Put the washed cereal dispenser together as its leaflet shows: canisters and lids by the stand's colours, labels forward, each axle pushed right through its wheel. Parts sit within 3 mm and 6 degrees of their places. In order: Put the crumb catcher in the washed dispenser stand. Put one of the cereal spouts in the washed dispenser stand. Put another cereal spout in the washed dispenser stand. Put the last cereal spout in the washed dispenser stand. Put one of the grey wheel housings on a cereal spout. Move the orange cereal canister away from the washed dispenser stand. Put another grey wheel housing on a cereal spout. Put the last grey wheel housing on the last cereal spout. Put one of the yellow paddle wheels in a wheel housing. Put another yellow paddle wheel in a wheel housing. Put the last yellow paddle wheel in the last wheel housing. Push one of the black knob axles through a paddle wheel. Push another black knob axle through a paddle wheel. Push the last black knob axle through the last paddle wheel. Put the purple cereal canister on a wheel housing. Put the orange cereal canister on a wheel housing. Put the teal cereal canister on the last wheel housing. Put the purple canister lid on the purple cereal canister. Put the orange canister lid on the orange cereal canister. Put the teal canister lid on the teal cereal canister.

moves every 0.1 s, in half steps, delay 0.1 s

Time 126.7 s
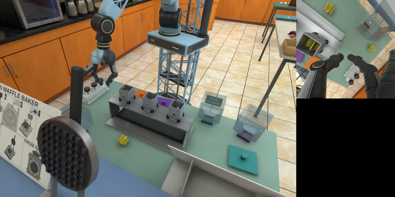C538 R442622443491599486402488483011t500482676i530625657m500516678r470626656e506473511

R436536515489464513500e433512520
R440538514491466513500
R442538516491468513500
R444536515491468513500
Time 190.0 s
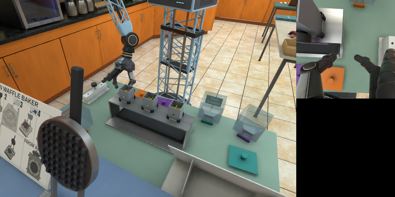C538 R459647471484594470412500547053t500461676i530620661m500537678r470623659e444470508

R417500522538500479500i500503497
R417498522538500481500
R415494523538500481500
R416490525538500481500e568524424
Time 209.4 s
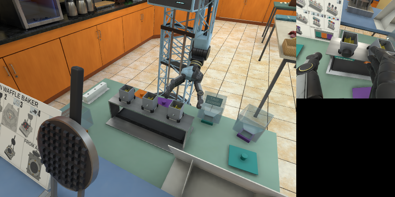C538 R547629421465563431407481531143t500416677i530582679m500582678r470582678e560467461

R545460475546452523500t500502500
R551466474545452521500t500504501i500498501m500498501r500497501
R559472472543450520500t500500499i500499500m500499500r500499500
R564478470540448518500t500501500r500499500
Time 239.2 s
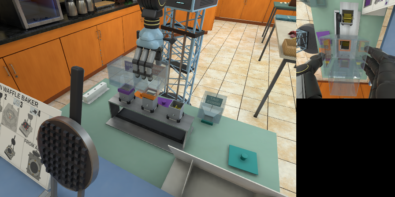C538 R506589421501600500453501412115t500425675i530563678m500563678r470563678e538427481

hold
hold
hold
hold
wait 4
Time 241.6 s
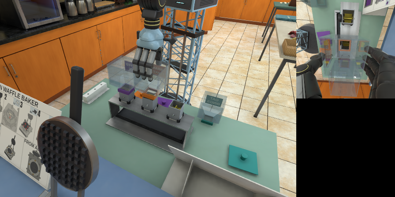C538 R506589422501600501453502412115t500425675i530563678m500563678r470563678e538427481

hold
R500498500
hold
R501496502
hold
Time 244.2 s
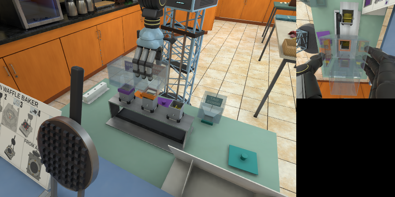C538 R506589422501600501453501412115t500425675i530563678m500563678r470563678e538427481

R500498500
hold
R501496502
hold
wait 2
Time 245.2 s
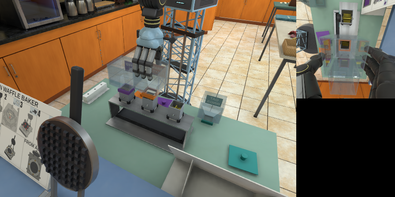C538 R505588421500600500453500412115t500425675i530563678m500563678r470563678e538426482

hold
R498498501
hold
Rt500526502m500488500
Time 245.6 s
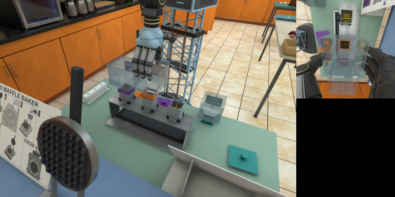C538 R505588421500600499453499412115t500426675i530563678m500563678r470563678e538426482

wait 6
R502498499
R502500499
R502504499
R500508500
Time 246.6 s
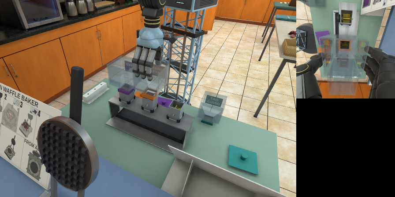C538 R505589420500600499453499412115t500426675i530563678m500563678r470563678e538427482

R498508501
R498508501
R500508500
R501508502
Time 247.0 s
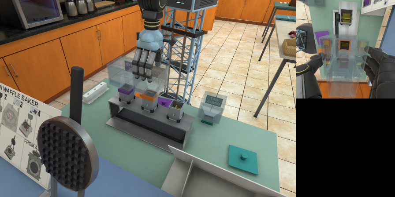C538 R505591420500600499453499412115t500426675i530563678m500563678r470563678e537428480

R501508502
R501508502
R500508500
R500508500
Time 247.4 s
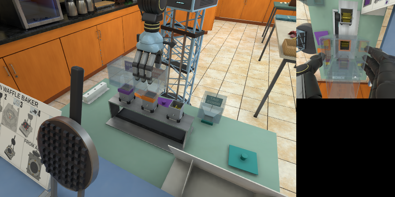C538 R505593420500600499453499412115t500426675i530563678m500563678r470563678e537429479

R500510500
hold
R500506500
R500498500
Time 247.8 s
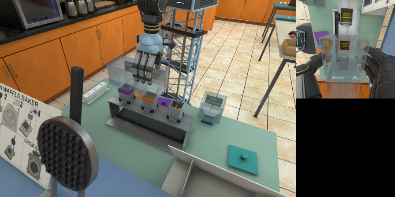C538 R505594420500600499453499412115t500426675i530564678m500564678r470563678e537430479

hold
hold
hold
hold
hold
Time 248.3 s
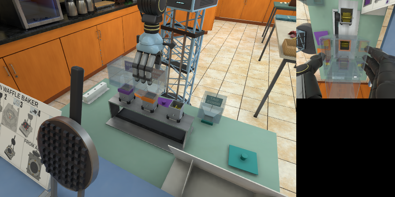C538 R505594420500600499453499412115t500426675i530564678m500564678r470563678e537430479

R500502500t500513502i500493500m500494500r500493500
Rt500500499i500500501m500500501r500500501
Rt500499500i500501500m500501500r500501500
hold
Rt500500501i500501500m500501500r500501500
Rt500500501
R501492502t500496500i500505500m500505500r500505500
R500482500t500494500i500509500m500509500r500509500
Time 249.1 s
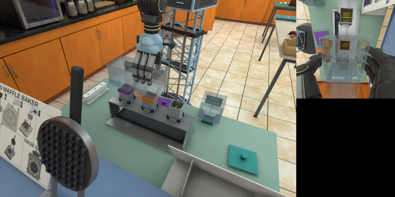C538 R505593420500600499453499412122t500422675i530567678m500567678r470567678e537429479

R500470500t500493500i500511500m500511500r500511500
R500464500t500498501
R500462500t500502501
R499468502i500501500
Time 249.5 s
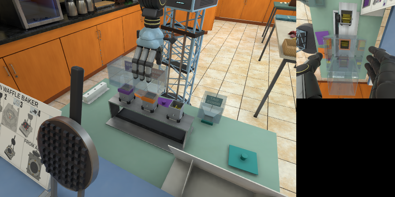C538 R505587420500600499454499411136t500418675i530577678m500577678r470577678e538425483

R499480502
hold
hold
hold
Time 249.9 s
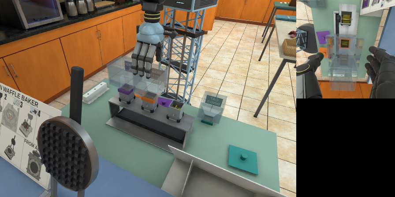C538 R505584420500600499453499412135t500420676i530577678m500577678r470577678e538424484

R523484500t500498500i500502500m500502500r500502500
R549468499
R587468501
R613482503
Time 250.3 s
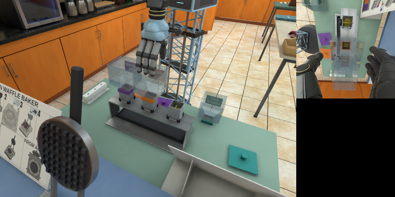C538 R515580421500600499453499412138t500418676i530579678m500579678r470579678e544420487

R626504505
R627522509502498501500
R622538513e578518496
R618550514500498500500e572526491
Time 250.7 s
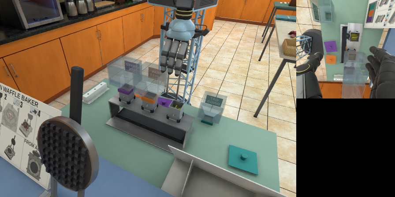C538 R537582422500600500454500411139t500418676i530579678m500579678r470579678e556420489

R612560517e565532487
R609566518e562538483
R603574522e559544482
R599578523e559550480
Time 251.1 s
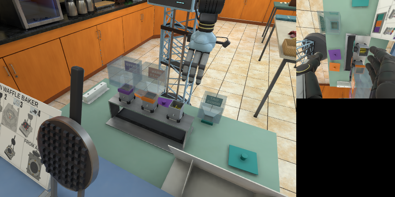C538 R560595425500600500454500411139t500418676i530579678m500579678r470579678e570426486

R596582524500498500500
R592584527
R588590528
R582588528
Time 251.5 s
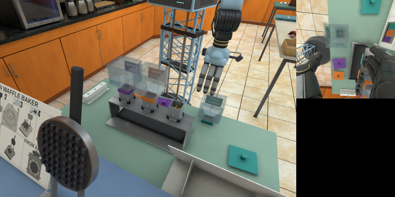C538 R582614431499600500455500411139t500418676i530579678m500579678r470579678e586441481

R564578524499498498500
R542564518
R521544509
R505528505
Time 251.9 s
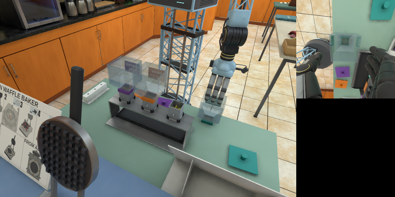C538 R592627435499600500456500410139t500418676i530579678m500579678r470579678e592450479

R500514500
R498510501
R500506500
hold
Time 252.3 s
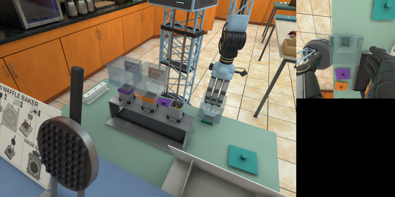C538 R592631435500600500456500410139t500418676i530579678m500579678r470579678e592454477

hold
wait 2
R502516501
R502534501
R502546501
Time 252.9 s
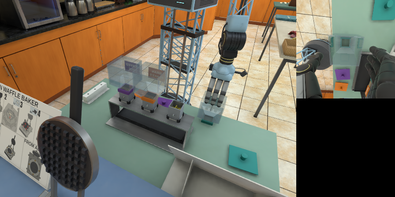C538 R593633435500600500456500410139t500418676i530579678m500579678r470579678e592457475

R500546500t500503500i500498500m500498500r500498500
R500542500498500499500t500504500
R500534500t500508502i500496501m500496501r500496501
R500518500t500500501i500499500m500499500r500499500
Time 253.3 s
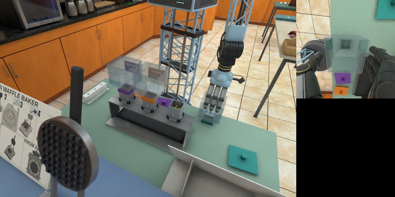C538 R593642435500600500456500410134t500421676i530578678m500578678r470578678e592464472

R499506502t500504502i500497501m500497501r500497501
Rt500498499i500500499m500500499r500500499
Rt500501500i500499500m500499500r500499500
Rt500499499
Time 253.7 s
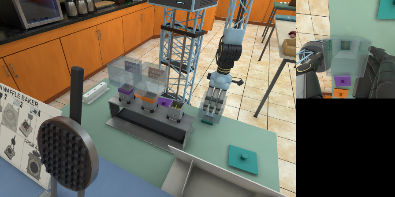C538 R593644435500600499456500410130t500423677i530576679m500576679r470575679e591465471

Rt500503499i500496500m500496500r500496500
Rt500506499i500493500m500493500r500493500
Rt500509500i500490500m500490500r500490500
Rt500509500i500489500m500489500r500489500
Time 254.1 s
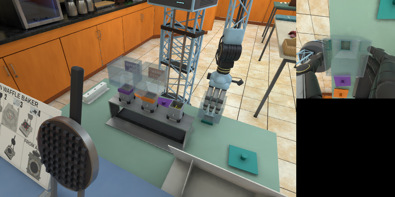C538 R593644435500600499456500410121t500426676i530571678m500571678r470571678e591465471

Rt500503500i500499500m500499500r500501500
Rt500504502i500498501m500498501r500498501
Rt500513502i500495501m500495501r500494501
R500500500t500519502i500489501m500489501r500489501
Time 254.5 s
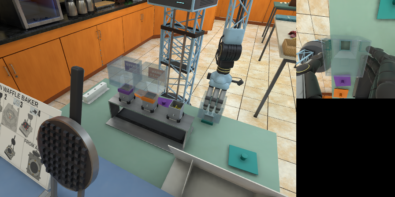C538 R593644435500600499456500410117t500428677i530568678m500568678r470568678e591464471

hold
R500496500t500521501i500487501m500487501r500487501
R498474501
R494448500
R478418496r500488500
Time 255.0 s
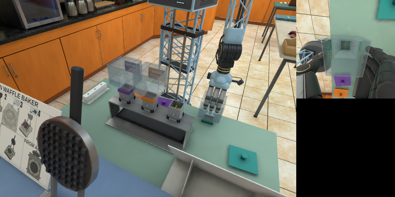C538 R593641435500600499456500410115t500429677i530567678m500567678r470567678e591460473

R461400492
R447394489
R441396487e470420535
R435400482502502501500e470428533
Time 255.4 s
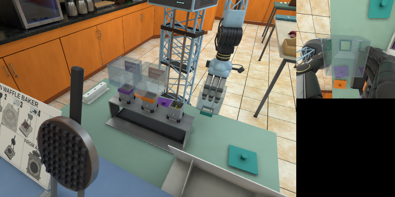C538 R584621433501600499456499410115t500429677i530567678m500567678r470567678e584443479

R434404478e465434530
R428408472e462440527
R427412468e461448525
R425416460e460458521
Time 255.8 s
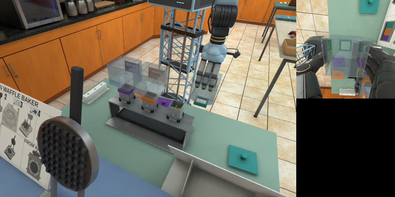C538 R572604429500600499455500411115t500429677i530567678m500567678r470567678e578433484

R423424454500502500500e460468515
R419434447
R417442439501502502500
R416458434501502502500
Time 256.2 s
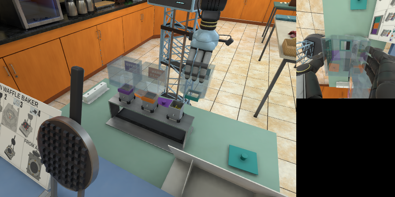C538 R554587419500600499454500411115t500429677i530567678m500567678r470567678e567425486

R416474434
R430496446500502500500
R449512464
R475518484
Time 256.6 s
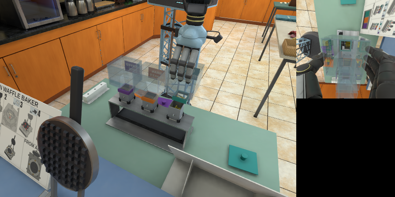C538 R540583407500600500453500412115t500429677i530567678m500567678r470567678e560428482

R493516496
R500510500
R500508500
R500506500
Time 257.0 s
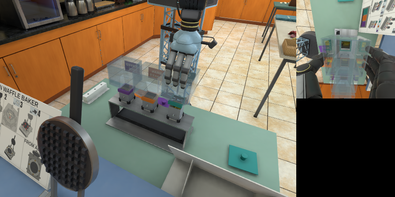C538 R537586405500600500453500412115t500429677i530567678m500567678r470567678e558431479

R501506502
hold
R501502502
R500500500
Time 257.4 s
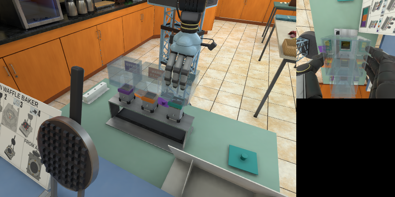C538 R537588405500600500453500412115t500429677i530567678m500567678r470567678e558432479

hold
hold
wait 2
R498500501
R498504499499500498500
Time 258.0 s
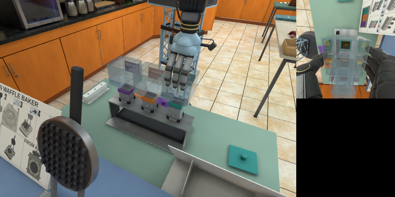C538 R537588405500600500453500412115t500429677i530567678m500567678r470567678e558432479

R498506499
R498508501
R501508502
R501508502
